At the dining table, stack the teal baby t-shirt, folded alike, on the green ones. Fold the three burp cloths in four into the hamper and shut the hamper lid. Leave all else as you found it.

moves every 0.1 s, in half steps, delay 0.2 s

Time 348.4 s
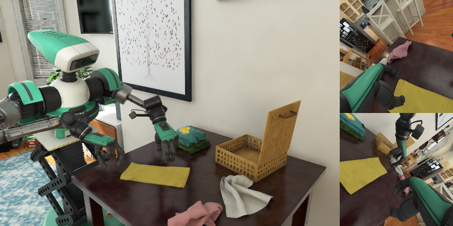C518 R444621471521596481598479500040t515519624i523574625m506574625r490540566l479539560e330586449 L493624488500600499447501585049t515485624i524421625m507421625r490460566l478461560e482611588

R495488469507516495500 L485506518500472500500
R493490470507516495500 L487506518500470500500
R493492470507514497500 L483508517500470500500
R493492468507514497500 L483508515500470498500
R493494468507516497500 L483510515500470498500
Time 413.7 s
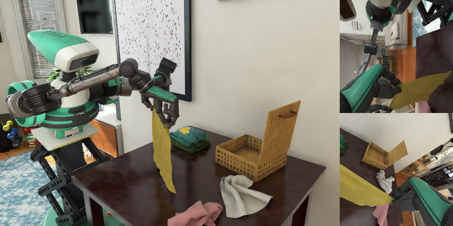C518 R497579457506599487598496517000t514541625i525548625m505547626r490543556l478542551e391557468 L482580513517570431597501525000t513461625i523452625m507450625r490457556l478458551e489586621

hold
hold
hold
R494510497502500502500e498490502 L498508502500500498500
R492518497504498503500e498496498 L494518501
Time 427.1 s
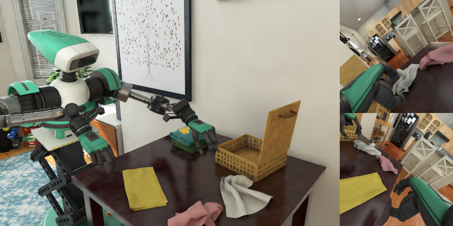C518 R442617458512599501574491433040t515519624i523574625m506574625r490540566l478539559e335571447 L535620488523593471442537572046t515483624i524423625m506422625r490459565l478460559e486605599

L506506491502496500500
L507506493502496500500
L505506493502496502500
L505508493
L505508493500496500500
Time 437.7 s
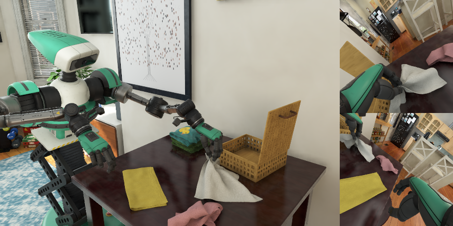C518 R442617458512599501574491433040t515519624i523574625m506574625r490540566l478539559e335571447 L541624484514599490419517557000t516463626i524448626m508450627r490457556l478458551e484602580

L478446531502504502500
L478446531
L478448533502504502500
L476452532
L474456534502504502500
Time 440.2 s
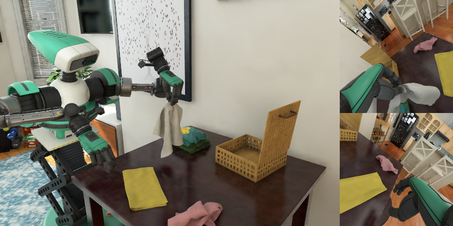C518 R442617458512599501574491433040t515519624i523574625m506574625r490540566l478539559e335571447 L503579529501600500426501567000t516463626i524448626m508450627r490457556l478458551e491584613

hold
L500502500
hold
hold
hold
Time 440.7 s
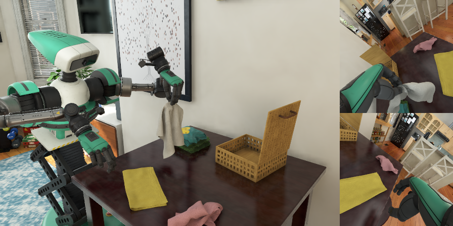C518 R442617458512599501574491433040t515519624i523574625m506574625r490540566l478539559e335571447 L503579530500600500426500567000t516463626i524448626m508450627r490457556l478458551e491584613

hold
hold
hold
hold
hold
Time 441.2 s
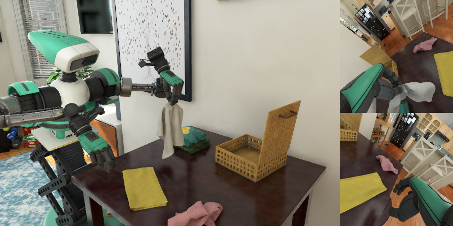C518 R442617458512599501574491433040t515519624i523574625m506574625r490540566l478539559e335571447 L503579529500600500426500567000t516463626i524448626m508450627r490457556l478458551e491584613

hold
hold
hold
hold
hold
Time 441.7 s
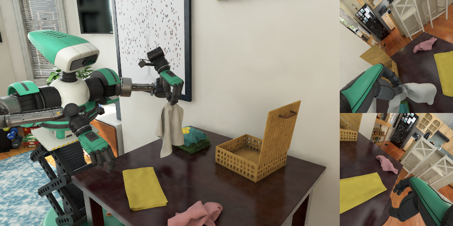C518 R442617458512599501574491433040t515519624i523574625m506574625r490540566l478539559e335571447 L503579529500600500426500567000t516463626i524448626m508450627r490457556l478458551e491584613

hold
hold
hold
hold
hold
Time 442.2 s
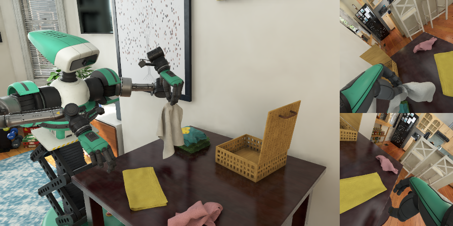C518 R442617458512599501574491433040t515519624i523574625m506574625r490540566l478539559e335571447 L503579529500600500426500567000t516463626i524448626m508450627r490457556l478458551e491584613

hold
hold
hold
hold
L499512504502504500500
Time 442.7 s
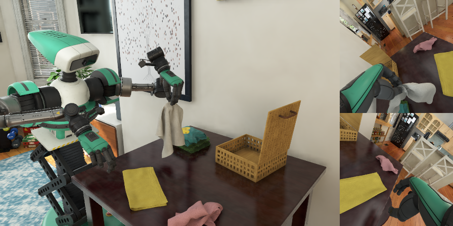C518 R442617458512599501574491433040t515519624i523574625m506574625r490540566l478539559e335571447 L503579529500600500426500567000t516463626i524448626m508450627r490457556l478458551e491584613

L497522506502508502500
L496532509504512503500
L494538511503514505500
L492542513503514505500
L489546516505516505500
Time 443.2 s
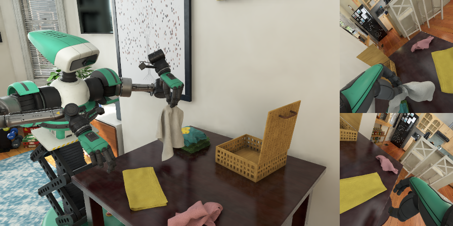C518 R442617458512599501574491433040t515519624i523574625m506574625r490540566l478539559e335571447 L502582530499600501429499570000t516463626i524448626m508450627r490457556l478458551e490586616

L487546518507512505500
L484546520507508507500
L482544521507508507500
L480544523507508505500
L478542522507506505500
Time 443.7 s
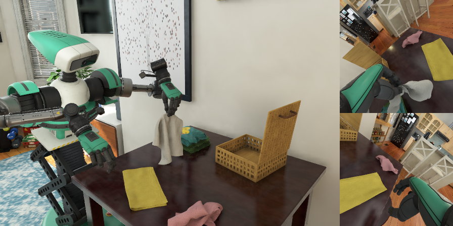C518 R442617458512599501574491433040t515519624i523574625m506574625r490540566l478539559e335571447 L499595535494600507439491579000t516463626i524448626m508450627r490457556l478458551e487589624

L478542522507506505500
L477542524507506505500
L475540524507506505500
L475538524507506505500
L475540524507506505500
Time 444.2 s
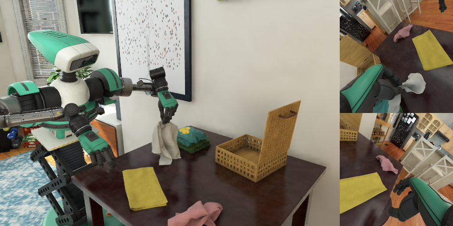C518 R442617458512599501574491433040t515519624i523574625m506574625r490540566l478539559e335571447 L493606542490598514445482581000t516463626i524448626m508450627r490457556l478458551e484589633

L475540526507506505500
L475538528507506505500
L475536528509506506500
L475536528509506504500
L473536526509504504500
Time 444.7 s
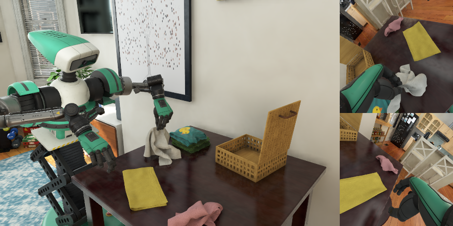C518 R442617458512599501574491433040t515519624i523574625m506574625r490540566l478539559e335571447 L487616548486597521450475583000t516463626i524448626m508450627r490457556l478458551e480586641

L473538526509504506500
L475538526507504505500
L477540524507504505500
L478542520507504505500
L481544517508502503500
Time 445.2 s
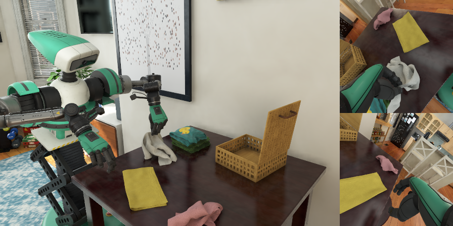C518 R442617458512599501574491433040t515519624i523574625m506574625r490540566l478539559e335571447 L480625555483594530455466583000t516463626i524448626m508450627r490457556l478458551e476582646

L483542513506502503500
L486538512506500503500
L490532510504500503500
L491526506
L495514503502500500500
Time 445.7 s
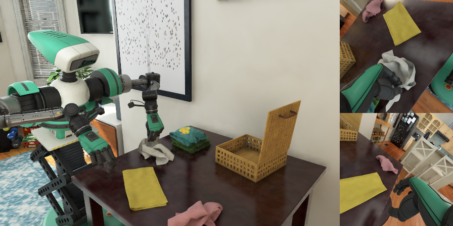C518 R442617458512599501574491433040t515519624i523574625m506574625r490540566l478539559e335571447 L474637561480591537458459581000t516463626i524448626m508450627r490457556l478458551e475582648

hold
hold
L500502500
Lt501479492i498508497m497509494r500500501
L502504498t500492496i499498499m499498497r500501502l500500502
L505504497t500508499i500487500m499485499r500502506l501503505
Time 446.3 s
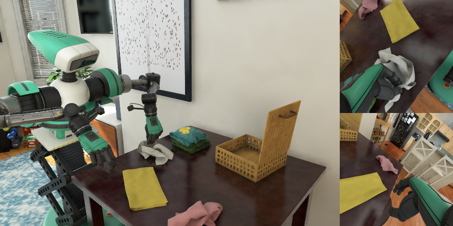C518 R442617458512599501574491433040t515519624i523574625m506574625r490540566l478539559e335571447 L473640562480590538459457580000t516463626i524448626m509450627r490457556l478458551e475582648

L505504495t500515499i500482500m500483499r500503507l501503507
L505502495t500517500i500483500m499481500r500501507
L503502496t500510500i500491500m499490500l500500504
L503504496r500500502l500500502
L505504497r500500501
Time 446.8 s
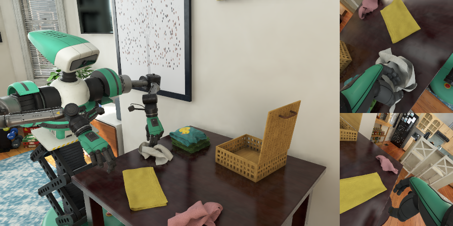C518 R442617458512599501574491433040t515519624i523574625m506574625r490540566l478539559e335571447 L474640561480590538459457580028t515475624i524431625m507432625r490460564l479461558e476584647

L505504497
L505504495t500499500
L505504495
hold
L502502498
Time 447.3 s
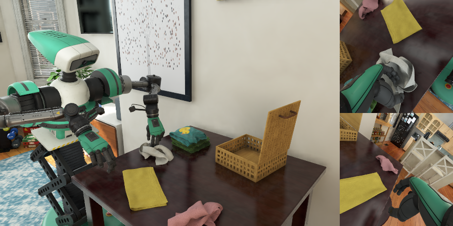C518 R442617458512599501574491433040t515519624i523574625m506574625r490540566l478539559e335571447 L475641560480590538459457580036t515479624i524428625m507428625r490460566l478461560e476585646

hold
hold
hold
L502486498498500498500t500503500i500498500m500498500
L505470497496498497500
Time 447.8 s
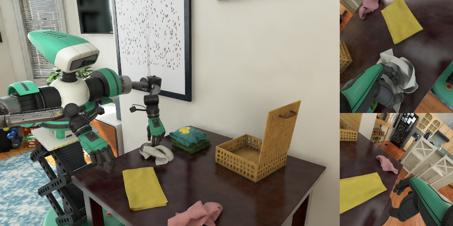C518 R442617458512599501574491433040t515519624i523574625m506574625r490540566l478539559e335571447 L476641559480590538459457580035t515478624i524428625m507428625r490460566l478461560e476586646

L507454493492498497500
L510446490491498494500
L517446487491498494500
L523452484489496494500
L532458479487496494500
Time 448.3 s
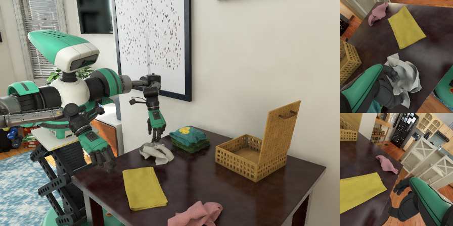C518 R441617458512599501574491433040t515519624i523574625m506574625r490540566l478539559e335571447 L478630557483593532456463582040t515481624i524426625m507426625r490460566l479461560e476583646

L541464477487496492500
L551468475487496492500e508502489
L560470474487496492500
L568474474485496491500
L572480474485498491500
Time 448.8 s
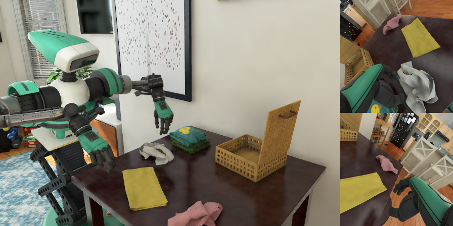C518 R441617458512599501574491433040t515519624i523574625m506574625r490540566l478539559e335571447 L488620551488597522451475584040t515481624i524426625m507426625r490460566l478461560e478583645

L574482475487496492500
L574486475487496492500
L571494476485496491500
L569498480487496492500
L570502484489496492500
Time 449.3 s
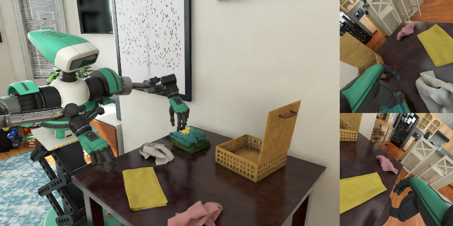C518 R442617458512599501574491433040t515519624i523574625m506574625r490540566l478539559e335571447 L509613543495600508447491584040t515481624i524426625m507426625r490460566l478461560e480587640

L573504487491498494500
L577508489493498495500
L577508491491496492500
L576510493491496492500
L576512495493496493500
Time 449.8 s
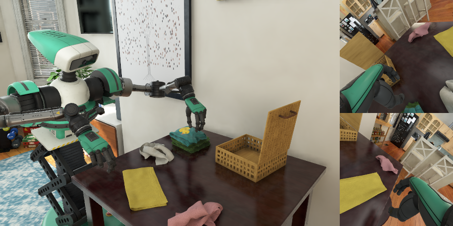C518 R442617458512599501574491433040t515519624i523574625m506574625r490540566l478539559e335571447 L530614539500600499445501583040t515481624i524426625m507426625r490460566l479461560e483592633

L574514493493496495500
L570516492491496494500
L563518491491496492500
L557520488493498493500
L545528486495498495500
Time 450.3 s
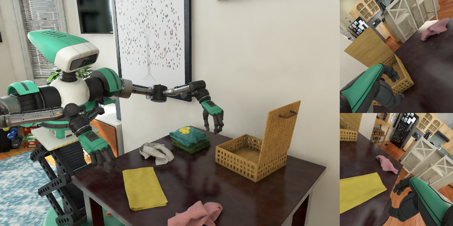C518 R442617458512599501574491433040t515519624i523574625m506574625r490540566l478539559e335571447 L550617536505599492442510581040t515481624i524426625m507426625r490460566l478461560e485596625

L533536486
L524538488
L518532491
L509520497
Le502494502
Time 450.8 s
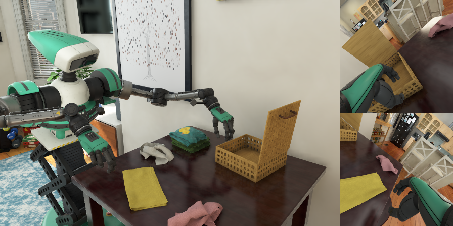C518 R442617458512599501574491433040t515519624i523574625m506574625r490540566l478539559e335571447 L560624533508599489441514580040t515481624i524426625m507426625r490460566l479461560e486599617

hold
L498500500
Lt500497500i500503500m500503500
L500506500t500495500i500505500m500505500
L500510500502500500500t500495500i500505500
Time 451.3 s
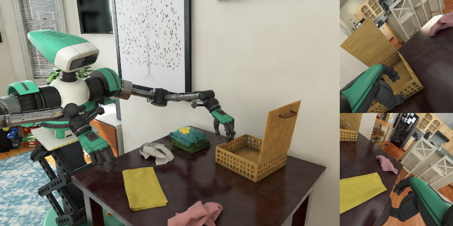C518 R441617458512599501574491433040t515519624i523574625m506574625r490540566l478539559e335571447 L561626533508599489441514580040t515481624i524426625m507426625r490460566l479461560e486599617

L500516500502500502500t500496500i500504500m500504500
L500518500502500502500m500501500
L498520500504500503500t500492498i499504499m500504499r500500498l500500498
L498522500t500499500i500501500m500501500r500500501l501500500
L500522500502500500500t500495499i500503499m500503499r500500499l501500499
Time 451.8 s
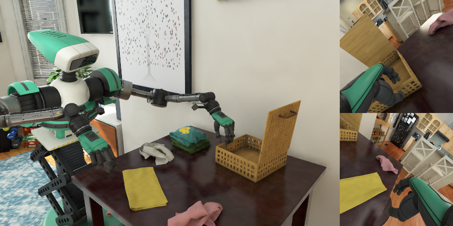C518 R442617458512599501574491433040t515519624i523574625m506574625r490540566l478539559e335571447 L561630533507599490441512580027t516475624i524432625m507432625r490460566l478461559e486600616

L500520500504500503500t499503501i500499501m500499501r500500501l500500501
L500516500
L500512500l500500501
Li500499500
hold
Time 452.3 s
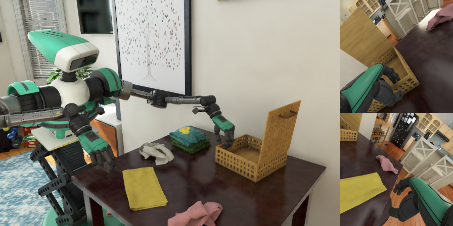C518 R442617458512599501574491433040t515519624i523574625m506574625r490540566l478539559e335571447 L561634533505600493441509580025t515473624i524433626m507433626r490460566l478461559e486601614

L498502500
hold
Lt500497500i500504500m500504500
Lt500495500i500506500m500506500
Lt500495500i500506500m500506500
Lt500495500i500507500m500506500
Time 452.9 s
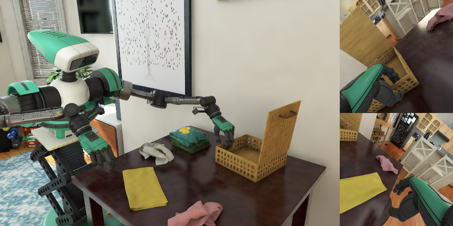C518 R442617458512599501574491433040t515519624i523574625m506574625r490540566l478539559e335571447 L561635532505600493441509580025t515473624i524433626m507434626r490460566l479461560e486601614

Lt500496500i500506500m500506500
Lt500496500i500507500m500506500
Lt500496500i500502499m500501499
Lt500495500
Lt500495500
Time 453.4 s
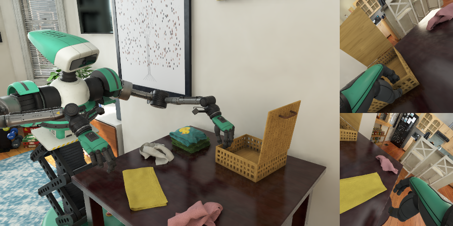C518 R442617458512599501574491433040t515519624i523574625m506574625r490540566l478539559e335571447 L561635532505600493441509580008t515466624i524442626m507442626r490460566l479461560e486601614

Lt500495500
Lt500498500
Lt501490496i499505498m499505498r500500499l500500499
Lt502480491i498511496m499510495r500500497l501500497
Lt503474487i497514495m499513494
Li497513495r500500497l501499497
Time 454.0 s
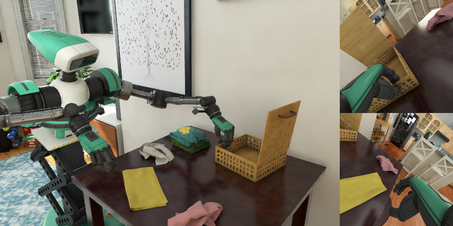C518 R442617458512599501574491433040t515519624i523574625m506574625r490540566l478539559e335571447 L561635533505600493441509580001t515459624i524443625m506443625r490460565l479461559e486601614

Li497513494r500500497l501500497
Lr500500497l500500498
Lr500500497l500500498
hold
Li498513495r500499497l500499498
hold
L500500500
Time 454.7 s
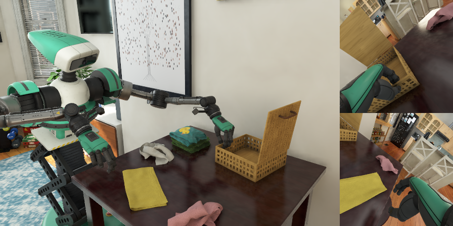C518 R442617458512599501574491433040t515519624i523574625m506574625r490540566l478539559e335571447 L561635533505600493441509580000t515459624i523444625m506444625r490460560l479461554e486601614

Lr500499499l500499499
L500498500
hold
Lr499499499l500499499
hold
hold
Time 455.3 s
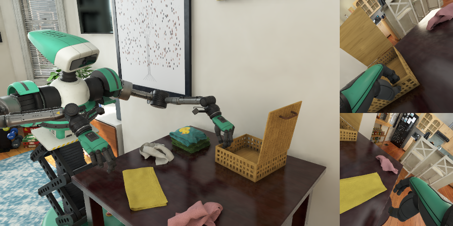C518 R442617458512599501574491433040t515519624i523574625m506574625r490540566l478539559e335571447 L561635532505600493441509580000t515459624i524444625m507444625r490459557l478459552e486601614

L494500497
L489500496
L483500493
L479500492
L475500490
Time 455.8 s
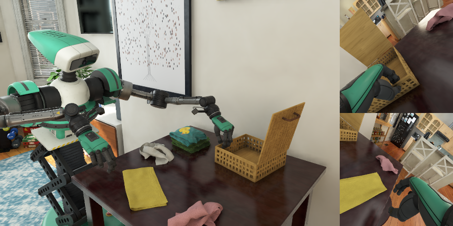C518 R442617458512599501574492433040t515519624i523574625m506574625r490540566l478539559e335571447 L560635532505600493441509580000t515459624i524444625m507444625r490458556l478458551e486602615

L473500489
L472500489
L472500489
L472498487
L472498487t501476489i497514494r500499500
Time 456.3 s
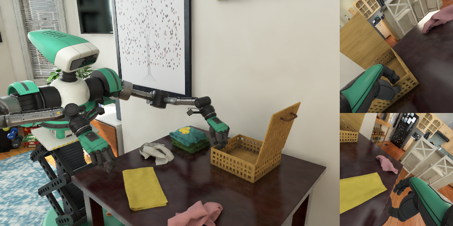C518 R442617458512599501574492433040t515519624i523574625m506574625r490540566l478539559e335571447 L554635529505600493441509580000t516459624i524444625m506445624r490458556l478458551e485602617

L472500489
L473500489
L474498487
L472498487
L472498487
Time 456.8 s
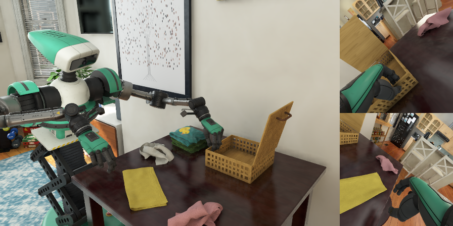C518 R442617458512599501574492433040t515519624i523574625m506574625r490540566l478539559e335571447 L547635526505600493441509580000t516459624i524443625m506446624r490457556l478458551e485603618

L473498489
L475500490i497516493m499508495e502494502
L477500492
L481498493
L485500493
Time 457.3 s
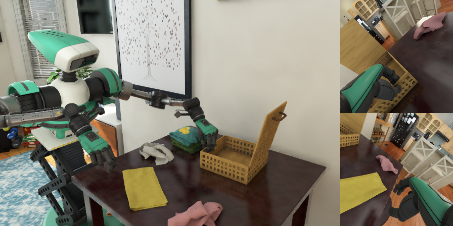C518 R442617458512599501574492433040t515519624i523574625m506574625r490540566l478539559e335570447 L540635522505600493441509580000t517459624i524443625m506446624r490457556l478458551e484603619

Lt498475488m500506497
hold
hold
L494500497500504500500
L489500492
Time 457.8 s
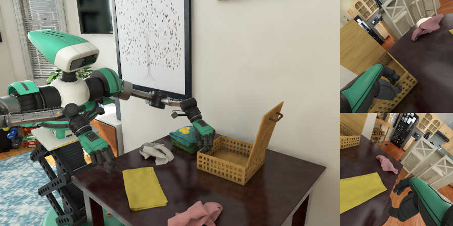C518 R442617458512599501574491433040t515519624i523574625m506574625r490540566l478539559e335570447 L537634521505600493441509580000t518460624i526443625m506447623r490457556l478458551e484604619

L484500487500506500500
L480500484500508500500
L477500484500508500500t497475488m499505498
L473500483500508500500
L473500483500508500500
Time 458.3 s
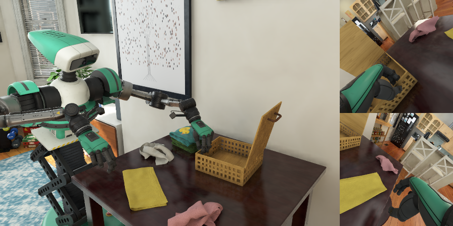C518 R442617458512599501574492433040t515519624i523574625m506574625r490540566l478539559e335570447 L534635518505600493443509582000t518460624i526443626m506447623r490457556l478458551e484604618

L472500485500510500500t496475488i494518492m500504498
L472500487500510500500
L472500487500508500500
L473500489500508500500
L472500489500510500500
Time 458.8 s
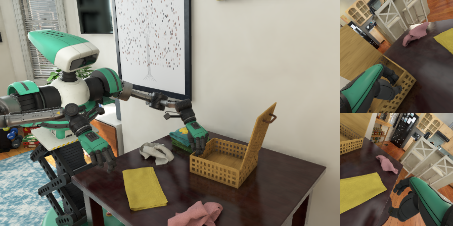C518 R442617458512599501574492433040t515519624i523574625m506574625r490540566l478539559e335570447 L527634514505600493449509586000t517459624i522442626m506448623r490457556l478458551e484605617

L472500489500508500500
L473500491500506500500
L473498493t496476488m500503498
L471498493
L471500493
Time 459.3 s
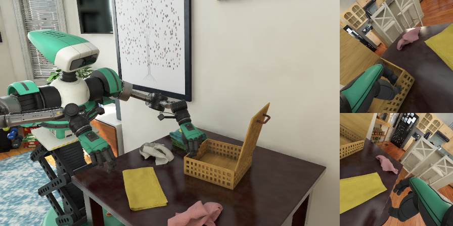C518 R442617458512599501574492433040t515519624i523574625m506574625r490540566l478539559e335570447 L520635511504600493455509589000t517459624i521442626m506448623r490457556l478458551e484606616

L470500497
L470500499
L469500501500500500500t495476488i499520491m499503499
L469500501
L473500501
